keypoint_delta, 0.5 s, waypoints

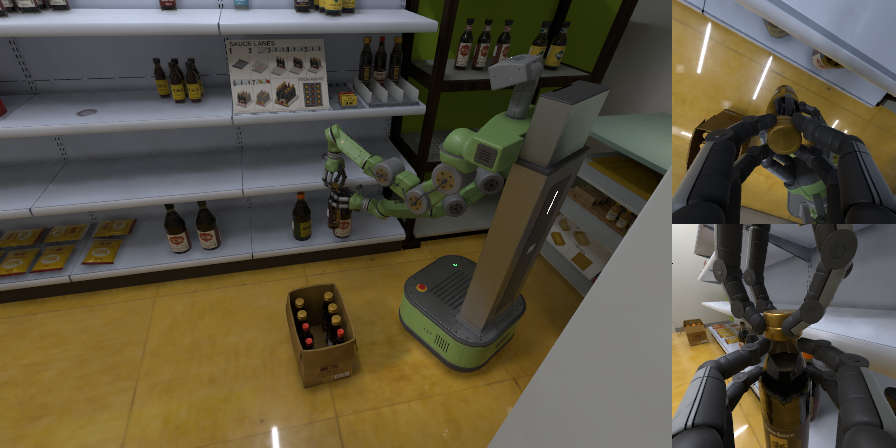R 19 933 1467, -89 1 46, 46 0 89, 25, tips 19 -20 145, 18 21 145, -18 34 146, -18 -32 146. L 16 884 1469, 1 100 -1, 79 0 61, 15, tips 19 15 145, 18 -16 145, -18 -15 145, -18 17 145. Base. Camera 1489, 2 60 80, 100 -3 0

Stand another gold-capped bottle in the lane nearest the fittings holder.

R501539500506500513493500487t500529484i500458474m500448474r500551474 L499536500488500491512500509t497471484i505544467m506542470r506457470 B500500500
